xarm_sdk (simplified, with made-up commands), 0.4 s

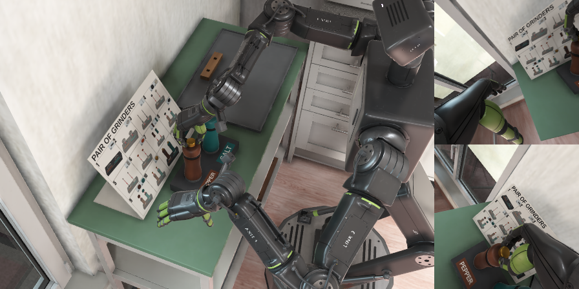R 541 99 991, 0 -1 -100, 97 24 0, 20, tips 14 29 124, 24 63 125, 6 64 126, -10 43 56, -22 42 51. L 475 369 1024, 0 0 -100, -100 0 0, 96, tips 15 12 123, 21 -106 124, 4 -106 125, -13 -107 122, -28 -104 102. Base. Camera 260 935 2085, 15 -60 -78, -97 -23 0
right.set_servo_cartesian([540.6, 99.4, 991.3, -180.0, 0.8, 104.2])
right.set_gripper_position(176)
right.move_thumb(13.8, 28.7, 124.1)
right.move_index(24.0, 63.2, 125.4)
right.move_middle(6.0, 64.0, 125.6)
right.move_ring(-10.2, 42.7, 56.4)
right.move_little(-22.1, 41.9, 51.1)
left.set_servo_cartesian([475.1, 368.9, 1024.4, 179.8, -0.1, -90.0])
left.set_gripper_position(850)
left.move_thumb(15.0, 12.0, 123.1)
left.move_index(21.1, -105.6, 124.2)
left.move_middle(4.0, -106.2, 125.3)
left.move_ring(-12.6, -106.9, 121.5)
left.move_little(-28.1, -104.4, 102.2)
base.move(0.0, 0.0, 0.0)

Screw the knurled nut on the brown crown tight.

right.set_servo_cartesian([540.5, 101.1, 992.8, -180.4, 0.9, 73.3])
right.set_gripper_position(41)
right.move_thumb(16.8, 36.0, 122.2)
right.move_index(22.9, 59.9, 124.2)
right.move_middle(6.2, 59.6, 123.6)
right.move_ring(-10.2, 42.7, 56.2)
right.move_little(-21.7, 42.0, 50.9)
left.set_servo_cartesian([475.2, 369.3, 1024.3, 179.9, -0.1, -90.0])
base.move(0.0, -0.1, 0.0)
